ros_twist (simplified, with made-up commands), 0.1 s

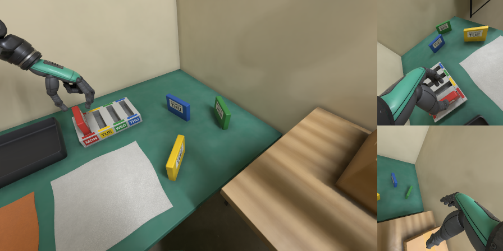R 356 -237 1312, 0 0 -100, 100 0 0, 96, tips 15 -12 123, 21 106 124, 4 106 125, -13 107 122, -28 104 102. L 487 397 987, -22 4 -98, -58 80 16, 44, tips 15 -18 124, 24 -76 125, 7 -76 125, -10 -41 62, -22 -40 55. Base. Head 6 38. Camera 146 9 1282, 69 8 -72, 10 -100 -1

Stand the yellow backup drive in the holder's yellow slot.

right_twist: {linear: {x: 0.000, y: 0.000, z: 0.000}, angular: {x: 0.00, y: 0.00, z: 0.00}}
right_gripper: {position: 0.096}
right_thumb: {thumb_x: 0.000, thumb_y: 0.000, thumb_z: 0.000}
right_index: {index_x: 0.000, index_y: 0.000, index_z: 0.000}
right_middle: {middle_x: 0.000, middle_y: 0.000, middle_z: 0.000}
right_ring: {ring_x: 0.000, ring_y: 0.000, ring_z: 0.000}
right_little: {little_x: 0.000, little_y: 0.000, little_z: 0.000}
left_twist: {linear: {x: -0.065, y: -0.214, z: 0.003}, angular: {x: -0.09, y: -0.07, z: -0.55}}
left_gripper: {position: 0.045}
left_thumb: {thumb_x: 0.000, thumb_y: 0.000, thumb_z: 0.000}
left_index: {index_x: 0.000, index_y: 0.000, index_z: 0.000}
left_middle: {middle_x: 0.000, middle_y: 0.000, middle_z: 0.000}
left_ring: {ring_x: 0.001, ring_y: -0.002, ring_z: 0.010}
left_little: {little_x: 0.000, little_y: 0.000, little_z: 0.000}
cmd_vel: {linear: {x: 0.000, y: 0.000}, angular: {z: 0.00}}
head: {pan: 0.00, tilt: 0.00}
